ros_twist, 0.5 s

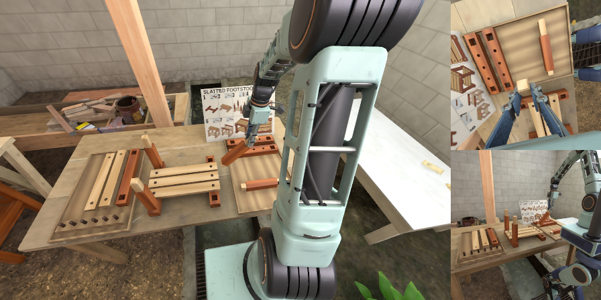R 487 -54 941, -1 8 -100, -100 0 1, 23. Base. Camera -3 124 1458, 65 -10 -75, -15 -99 0

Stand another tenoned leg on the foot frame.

twist: {linear: {x: 0.049, y: 0.158, z: 0.074}, angular: {x: -0.71, y: -0.01, z: 0.01}}
gripper: {position: 0.000}
cmd_vel: {linear: {x: 0.000, y: 0.000}, angular: {z: 0.000}}
